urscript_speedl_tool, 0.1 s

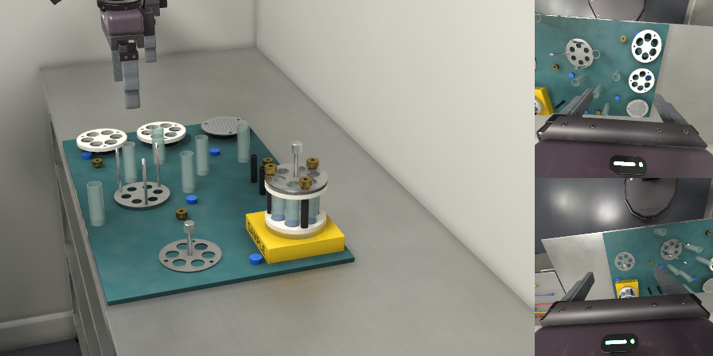R -208 431 1183, 0 100 0, -28 0 96, 110. L -237 499 1592, 0 100 0, -28 0 96, 110. Base. Camera 748, 0 44 90, 100 0 0

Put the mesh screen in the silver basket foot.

speedl(in_tool([0.000, 0.000, 0.000, 0.00, 0.00, 0.00]), a=5) # right
rq_move(0) # right
speedl(in_tool([0.000, 0.000, 0.000, 0.00, 0.00, 0.00]), a=5) # left
rq_move(0) # left
set_base([0.116, -0.206, 0.09])
